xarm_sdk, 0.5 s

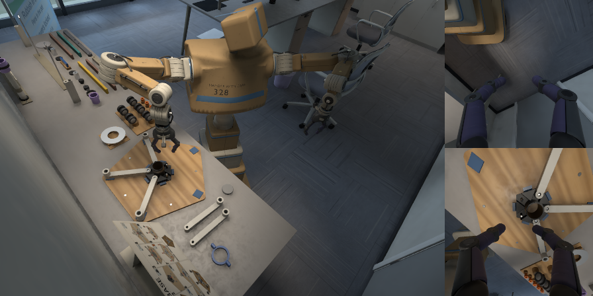R 301 -360 189, 0 0 -100, -13 -99 0, 47, tips 0 -32 146, 0 32 147. L 300 405 182, 0 0 -100, 0 100 0, 46, tips 0 32 146, 0 -31 147. Base. Camera 1026 -352 1067, -61 22 -76, 24 97 9
right.set_servo_cartesian([301.0, -359.6, 188.9, 179.8, -0.1, -7.3])
right.set_gripper_position(317)
right.move_thumb(0.0, -31.9, 145.5)
right.move_index(0.0, 31.8, 146.8)
left.set_servo_cartesian([300.0, 404.7, 182.4, -179.7, -0.1, -179.9])
left.set_gripper_position(309)
left.move_thumb(0.0, 31.6, 146.5)
left.move_index(0.0, -30.8, 146.5)
base.move(0.0, 0.0, 0.0)

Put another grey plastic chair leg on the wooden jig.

right.set_servo_cartesian([300.9, -360.1, 188.7, 179.8, -0.1, -7.3])
right.set_gripper_position(318)
right.move_thumb(0.0, -32.3, 145.9)
right.move_index(0.0, 31.7, 146.9)
left.set_servo_cartesian([300.1, 404.2, 182.6, -179.8, -0.1, -179.9])
left.move_index(0.0, -30.9, 146.3)
base.move(-1.6, 3.3, -11.0)
